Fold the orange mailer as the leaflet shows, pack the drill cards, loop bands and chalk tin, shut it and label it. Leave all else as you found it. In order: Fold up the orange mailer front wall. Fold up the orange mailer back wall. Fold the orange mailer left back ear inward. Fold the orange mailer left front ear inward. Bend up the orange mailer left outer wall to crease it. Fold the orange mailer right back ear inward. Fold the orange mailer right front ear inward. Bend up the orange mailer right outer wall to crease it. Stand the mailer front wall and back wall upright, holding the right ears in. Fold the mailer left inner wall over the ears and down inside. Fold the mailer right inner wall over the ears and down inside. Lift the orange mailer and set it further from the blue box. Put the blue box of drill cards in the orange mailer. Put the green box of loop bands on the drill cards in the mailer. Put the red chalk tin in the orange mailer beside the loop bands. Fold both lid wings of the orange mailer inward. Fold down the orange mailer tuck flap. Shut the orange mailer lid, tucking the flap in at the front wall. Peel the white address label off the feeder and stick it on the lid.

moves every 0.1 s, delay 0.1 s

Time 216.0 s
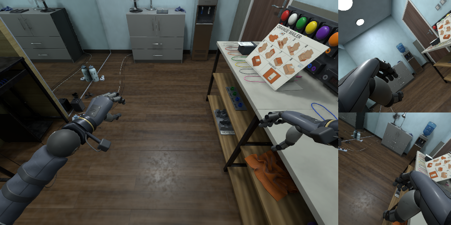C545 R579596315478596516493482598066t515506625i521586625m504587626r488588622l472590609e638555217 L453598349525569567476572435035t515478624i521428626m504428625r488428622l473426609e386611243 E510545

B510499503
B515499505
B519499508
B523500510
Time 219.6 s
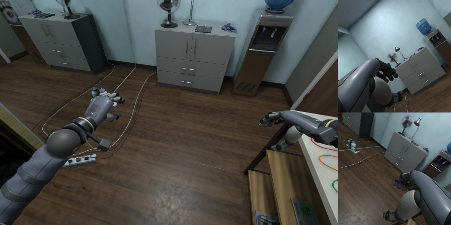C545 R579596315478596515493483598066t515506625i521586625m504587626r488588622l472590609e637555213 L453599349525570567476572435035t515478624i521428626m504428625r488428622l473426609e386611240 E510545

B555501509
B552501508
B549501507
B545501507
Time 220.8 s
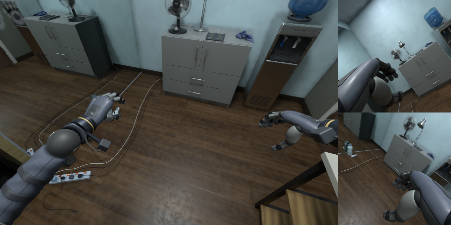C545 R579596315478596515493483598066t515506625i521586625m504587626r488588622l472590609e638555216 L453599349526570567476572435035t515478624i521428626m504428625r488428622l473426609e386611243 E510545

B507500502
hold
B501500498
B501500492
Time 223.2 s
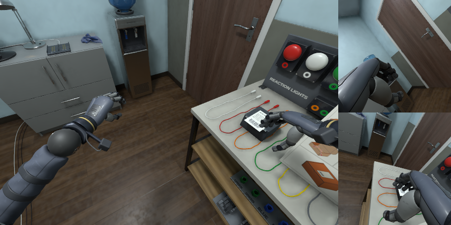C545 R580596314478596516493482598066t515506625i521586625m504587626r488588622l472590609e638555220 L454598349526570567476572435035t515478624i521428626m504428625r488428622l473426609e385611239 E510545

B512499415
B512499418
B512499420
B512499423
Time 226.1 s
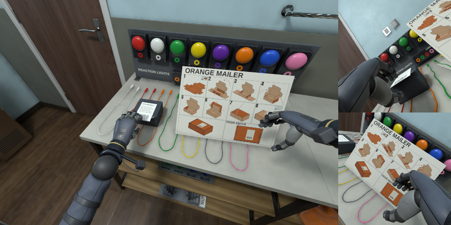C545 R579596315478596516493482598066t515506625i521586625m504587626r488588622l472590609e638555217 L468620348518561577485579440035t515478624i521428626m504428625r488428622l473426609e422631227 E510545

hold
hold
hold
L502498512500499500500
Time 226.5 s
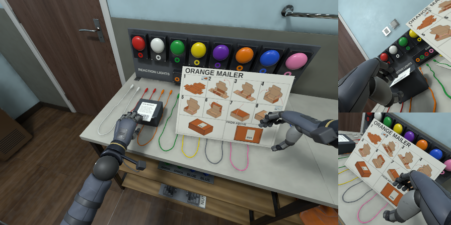C545 R579596315478596516493482598066t515506625i521586625m504587626r488588622l472590609e638555217 L468621348519562577485579440035t515478624i521428626m504428625r488428622l473426609e422632227 E510545

L504498523
L505499524
L504499518
L502499509
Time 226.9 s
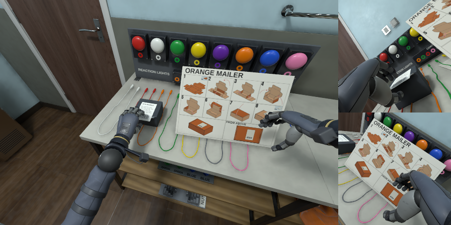C545 R579596315478596516493482598066t515506625i521586625m504587626r488588622l472590609e638555217 L470620355518562577486579440035t515478624i521428626m504428625r488428622l473426609e424633234 E510545

L500499503
hold
Lt500496500i500505500m500503501r500505500l500504500
Lt500495500m500504501l500505500
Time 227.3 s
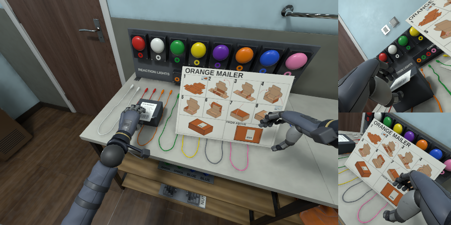C545 R579596315478596516493482598066t515506625i521586625m504587626r488588622l472590609e638555217 L470620358518562577486579440035t515478624i521428626m504428625r488428622l473426609e425633238 E510545

Lt500495500i500506500m500505500r500506500l500505500
Lt500496500i500506500m499506500r500506500l500505500
Lt500496500i500506500m499506500r500506500l500505500
Lt500496500i500506500m500505500r500506500l500505500
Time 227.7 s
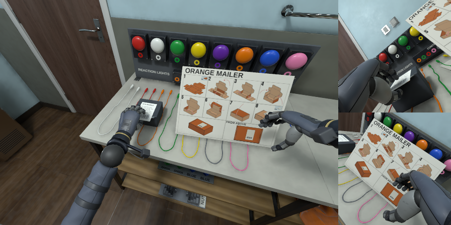C545 R579596315478596516493482598066t515506625i521586625m504587626r488588622l472590609e638555217 L470620358518562577486579440023t515472624i521436626m504434626r488435622l473432609e425633237 E510545

Lt500496500i500506500m500506500r500506500l500505500
Lt500496500i500506500m500506500r500506500l500505500
Lt500496500i500506500m500506500r500506500l500505500
Lt500495500i500507500m500506500r500506500l500505500
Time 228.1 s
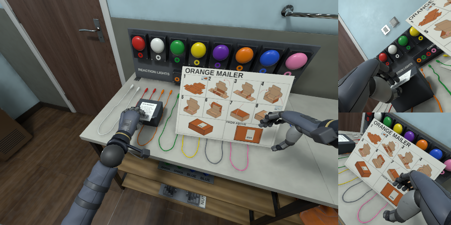C545 R579596315478596516493482598066t515506625i521586625m504587626r488588622l472590609e638555217 L470620358518562577486579440012t515468624i521442626m504441626r488442622l473438609e425633237 E510545

Lt500495500m500506499l500505500
Lt500499500i500503499m500502499r500504499l500506500
L500501500t500495498i500505498r500505499l500507500
Lt501492497i500506498m500501499
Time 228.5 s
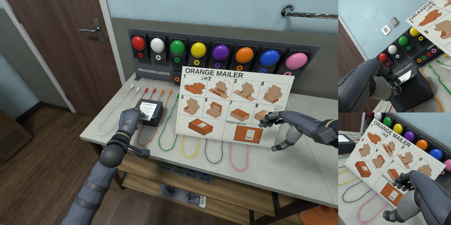C545 R579596315478596516493482598066t515506625i521586625m504587626r488588622l472590609e638555217 L470619358518561577486579440003t515465625i521447626m504447626r488449622l473446609e425633237 E510545

Lr500501500
Li499506498m500503499r501502499
Lr501503499
Li499507497
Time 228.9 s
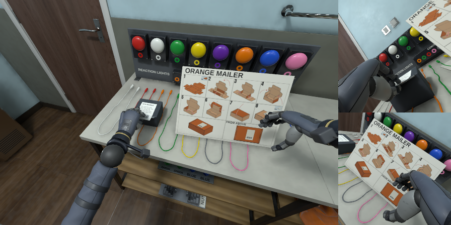C545 R579596315478596516493482598066t515506625i521586625m504587626r488588622l472590609e638555217 L470619358518561577486579440001t515463624i522447626m504447625r487450622l473451609e425633237 E510545

Lr500502499
L500500500
L500487500
L500473500
L500464499
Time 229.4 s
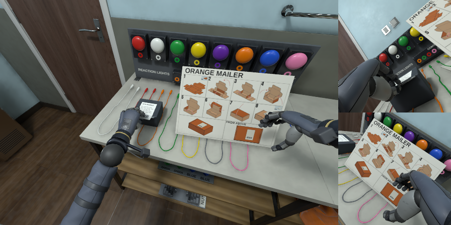C545 R579596315478596516493482598066t515506625i521586625m504587626r488588622l472590609e638555217 L470617358518562577486579440000t516462624i521449625m504448625r487451622l473451609e424633238 E510545

L499463498t500496499i500503499
L500464499
L500467500
L500480500e494496516
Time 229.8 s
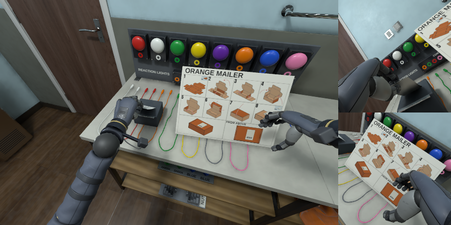C545 R579596315478596516493482598066t515506625i521586625m504587626r488588622l472590609e638555217 L470602358518562577486579440000t516462624i521450625m504448625r488452621l473451609e421632247 E510545

L500493500
hold
hold
hold
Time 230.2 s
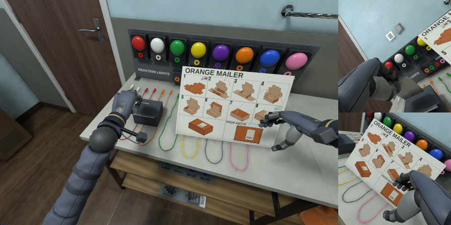C545 R579596315478596516493482598066t515506625i521586625m504587626r488588622l472590609e638555217 L470597357518562577486579440000t516462624i521450625m504448625r488452621l473451609e419631251 E510545

hold
L500500501
hold
hold
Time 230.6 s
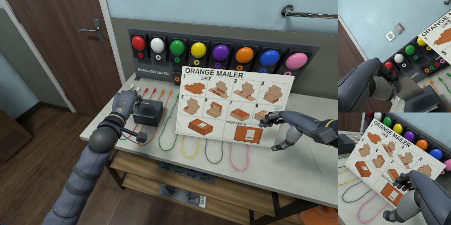C545 R579596315478596516493482598066t515506625i521586625m504587626r488588622l472590609e638555217 L470597358518562577486579440000t516462624i521450625m504448625r488452621l473451609e419631251 E510545

hold
B500500501
B499500505
B497500512
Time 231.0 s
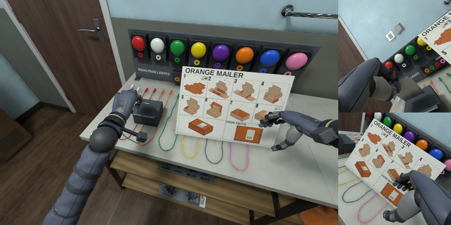C545 R579596315478596516493482598066t515506625i521586625m504587626r488588622l472590609e638555217 L470597358518562577486579440000t516462624i521450625m504448625r488452621l473451609e419631252 E510545

B496500520
B494500526
R499500500 L499500500 B493500532
R499500500 B492500538
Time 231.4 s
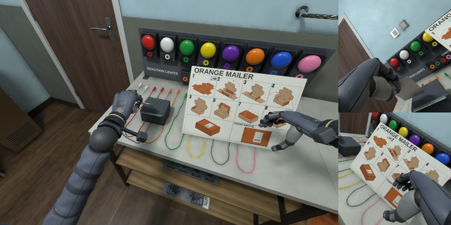C545 R579596315478596516493482598066t515506625i521586625m504587626r488588622l472590609e638555215 L470597358518562577486579440000t516462624i521450625m504448625r488452621l473451609e420631253 E510545

L499500500 B491500543
L499500500 B489500549
B488499554
R499499500 B487499559
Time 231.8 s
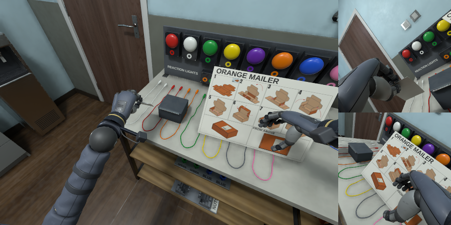C545 R579596315477596516493482598066t515506625i521586625m504587626r488588622l472590609e638555214 L470597358518562577486579440000t516462624i521450625m504448625r488452621l473451609e420631254 E510545

L499500499 B486499563
B485499567
B484499571
B483499574
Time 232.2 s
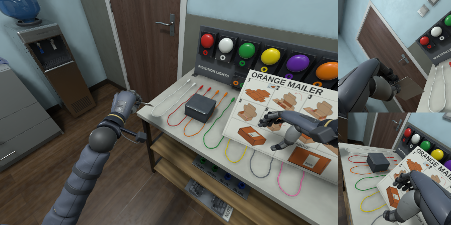C545 R579596315477596516493482598066t515506625i521586625m504587626r488588622l472590609e638555214 L470597358518562577486579440000t516462624i521450625m504448625r488452621l473451609e420631254 E510545

B482499578
B482499580
L499500500 B482499582
B482498583
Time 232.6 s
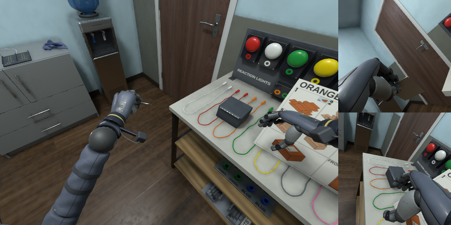C545 R579596315478596516493482598066t515506625i521586625m504587626r488588622l472590609e638555214 L470597358518562577486579440000t516462624i521450625m504448625r488452621l473451609e420631255 E510545

B481498585
R499500500 B481498585
B481498584
B481498583
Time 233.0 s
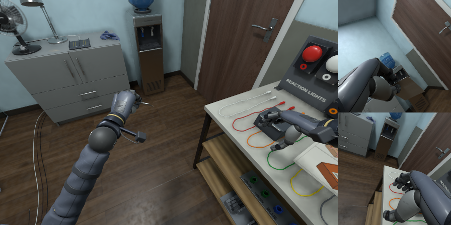C545 R579596315478596516493482598066t515506625i521586625m504587626r488588622l472590609e638555214 L469597358518562577486579440000t516462624i521450625m504448625r488452621l473451609e420631255 E510545

B482498582
B482498581
B482498579
B483498576
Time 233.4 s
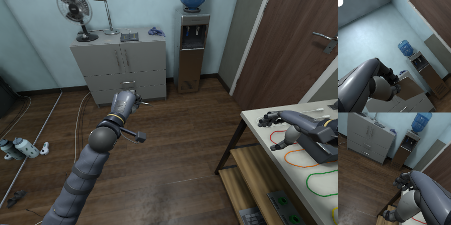C545 R579596315478596515493483598066t515506625i521586625m504587626r488588622l472590609e638555214 L469597358518562577486579440000t516462624i521450625m504448625r488452621l473451609e420631254 E510545

B484498573
R501500500 B485498570
L501500500 B485499566
B486499561
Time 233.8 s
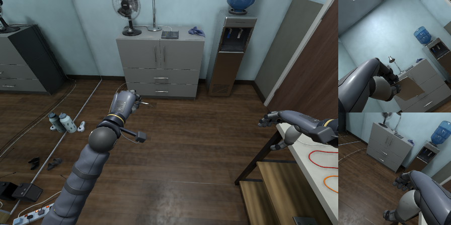C545 R579596315478596516493482598066t515506625i521586625m504587626r488588622l472590609e638555215 L469597358518562577486579440000t516462624i521450625m504448625r488452621l473451609e420631254 E510545

B487499558
B489499554
B490499548
R501500500 L501500501 B491499542
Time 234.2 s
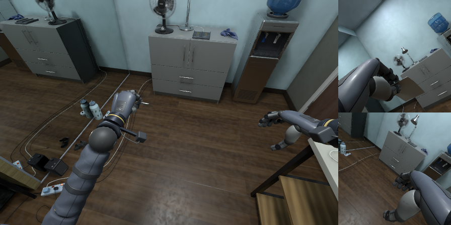C545 R579596315478596516493482598066t515506625i521586625m504587626r488588622l472590609e638555216 L470597358518562577486579440000t516462624i521450625m504448625r488452621l473451609e420631253 E510545

B492499537
B493499531
B495499525
B496499518
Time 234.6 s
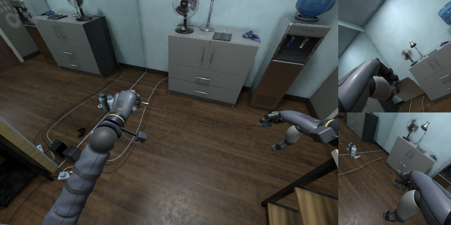C545 R579596315478596516493482598066t515506625i521586625m504587626r488588622l472590609e638555216 L470597358518562577486579440000t516462624i521450625m504448625r488452621l473451609e419631253 E510545

L501500500 B498499512
R501500499 B499499506
L501500500 B498499502
B494499500
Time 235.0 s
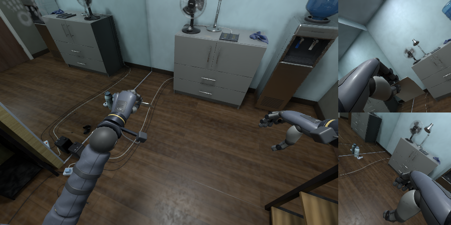C545 R579596315478596516493482598066t515506625i521586625m504587626r488588622l472590609e638555217 L470597358518562577486579440000t516462624i521450625m504448625r488452621l473451609e419631251 E510545

B489499498
B484499495
B480499491
B475500488
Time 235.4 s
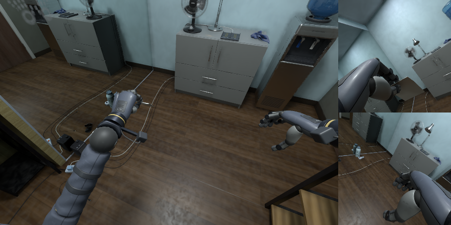C545 R579596315478596515493483598066t515506625i521586625m504587626r488588622l472590609e638555218 L470597358518562577486579440000t516462624i521450625m504448625r488452621l473451609e419631252 E510545

B470500486
L500499499 B465500485
B461500484
B457501483
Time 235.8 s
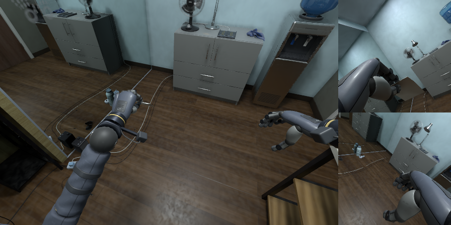C545 R579596315478596515493483598066t515506625i521586625m504587626r488588622l472590609e638555219 L470597358518562577486579440000t516462624i521450625m504448625r488452621l473451609e419631253 E510545

B453501482
B449502482
B446502483
B442502484
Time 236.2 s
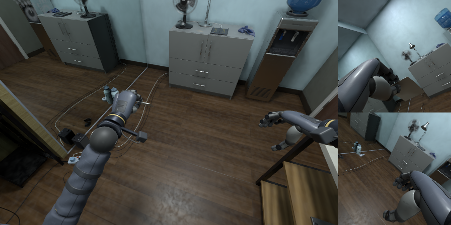C545 R579596315477596515493483598066t515506625i521586625m504587626r488588622l472590609e638555216 L470597358518562577486579440000t516462624i521450625m504448625r488452621l473451609e419631251 E510545

B439502485
B437502484
B434502484
B432502485
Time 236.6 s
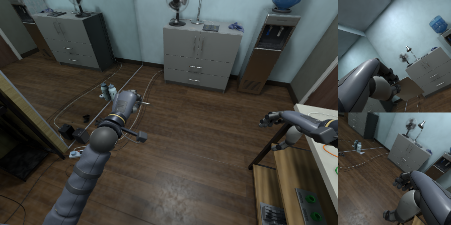C545 R579596315478596516493482598066t515506625i521586625m504587626r488588622l472590609e639555221 L470597358518562577486579440000t516462624i521450625m504448625r488452621l473451609e420631255 E510545

B430502485
B428502486
B427502486
B426502486
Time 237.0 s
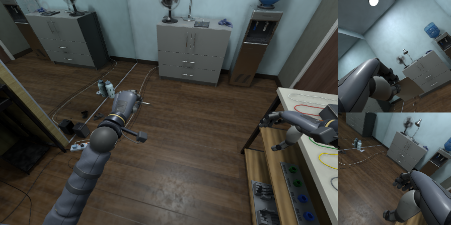C545 R579596315477596516493482598066t515506625i521586625m504587626r488588622l472590609e638555217 L470597358518562577486579440000t516462624i521450625m504448625r488452621l473451609e419631251 E510545

B425502486
B425502487
B426502487
B426502487
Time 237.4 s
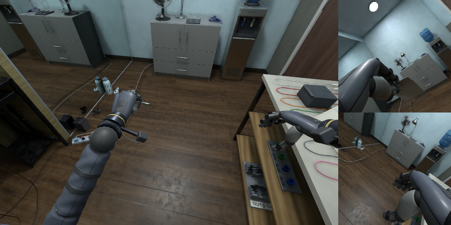C545 R579596315478596516493482598066t515506625i521586625m504587626r488588622l472590609e639555222 L470597358518562577486579440000t516462624i521450625m504448625r488452621l473451609e420631255 E510545

B426502487
B427502487
B429502487
B430501487
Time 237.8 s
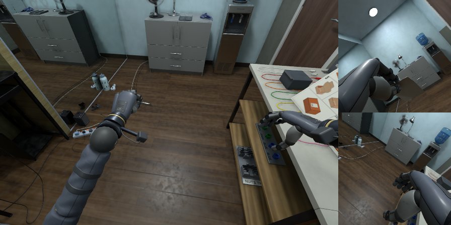C545 R579596315478596516493482598066t515506625i521586625m504587626r488588622l472590609e638555217 L470597358518562577486579440000t516462624i521450625m504448625r488452621l473451609e419631252 E510545

B432501488
B434501487
Lt499495499 B437501487
B440501489
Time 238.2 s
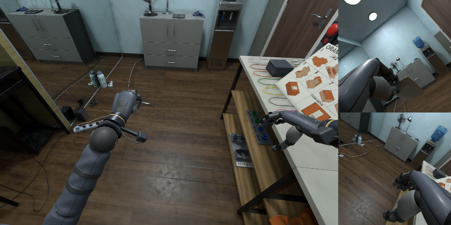C545 R579596315478596516493482598066t515506625i521586625m504587626r488588622l472590609e639555221 L470597358518562577486579440000t516462624i521450625m504448625r488452621l473451609e420631255 E510545

B443501489
Li499505499m501503499 B446501490
B450501491
B454501492
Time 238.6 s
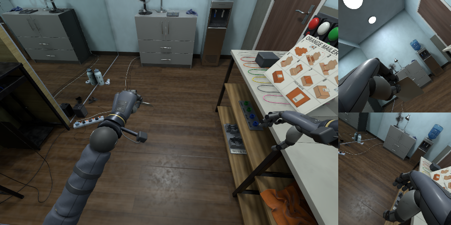C545 R579596315478596516493482598066t515506625i521586625m504587626r488588622l472590609e639555220 L470597358518562577486579440000t515461624i521450626m504449625r488452621l473451609e420631254 E510545

Lt500494498 B458501493
B462500495
B466500496
B470500496
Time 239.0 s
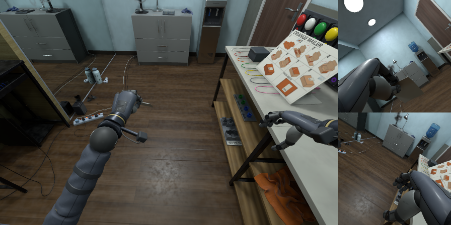C545 R579596315478596516493482598066t515506625i521586625m504587626r488588622l472590609e638555217 L470597358518562577486579440000t515462624i521450625m504449625r488452621l473451609e419631252 E510545

B475500496
B480500497
B485500497
B490500498
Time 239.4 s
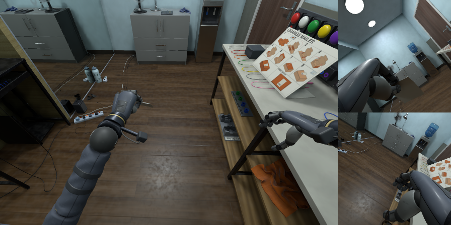C545 R579596315478596516493482598066t515506625i521586625m504587626r488588622l472590609e638555218 L470597358518562577486579440000t515462624i521450625m504449625r488452621l473451609e419631253 E510545

B495500498
B499500497
B502500492
B503500485
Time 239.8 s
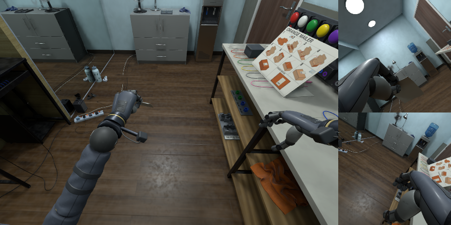C545 R579596315478596516493482598066t515506625i521586625m504587626r488588622l472590609e638555217 L470597358518562577486579440000t515462624i521450625m504449625r488452621l473451609e419631251 E510545

B505500478
R501500499 B507500472
L501500500 B508500466
B510500459
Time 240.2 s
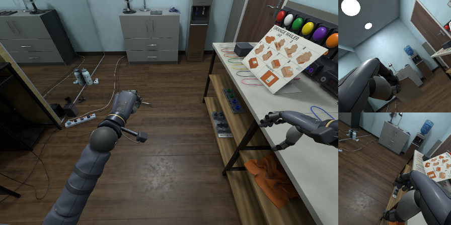C545 R579596315478596516493482598066t515506625i521586625m504587626r488588622l472590609e638555217 L470597358518562577486579440000t515462624i521450625m504449625r488452621l473451609e419631252 E510545

B512500454
B513499449
L501500501t501493498m500501500 B514499443
R501500499 B515499439
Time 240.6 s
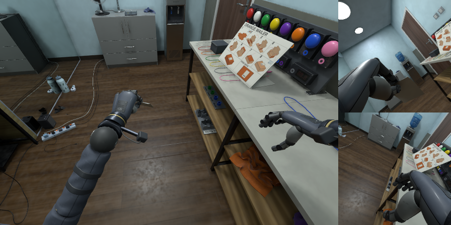C545 R579596315478596516493482598066t515506625i521586625m504587626r488588622l472590609e638555219 L470597358518562577486579440000t515462624i521450625m504449625r488452621l473451609e418631249 E510545

B517499434
B518499429
L501500500 B519499425
B520498422
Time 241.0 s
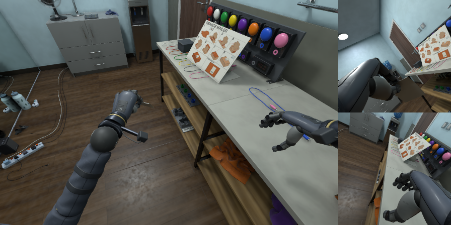C545 R580596314478596516493482598066t515506625i521586625m504587626r488588622l472590609e638555219 L471597358518562577486579440000t515462624i521450625m504448626r488452621l473451609e418631249 E510545

B520498419
B521498417
B521498417
B522498415
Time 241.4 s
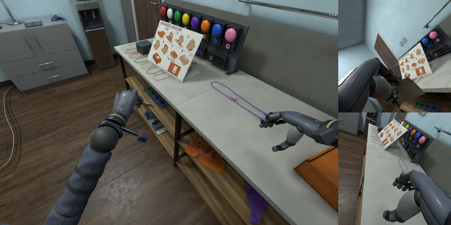C545 R580596314478596516493482598066t515506625i521586625m504587626r488588622l472590609e638555220 L471597358518562577486579440000t515462624i521450625m504448626r488452621l473451609e418631248 E510545

B522498414
B522498414
B522498415
B522498416
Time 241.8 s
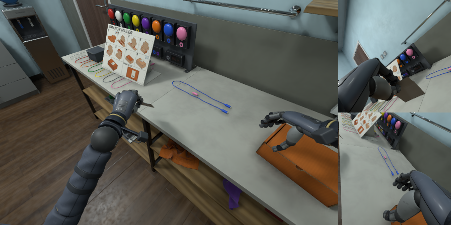C545 R580596314478596516493482598066t515506625i521586625m504587626r488588622l472590609e638555216 L471597358518562577486579440000t515462624i521450625m504448626r488452621l473451609e420631252 E510545

B521498418
B520498421
B520498424
Lm500503499 B519498426
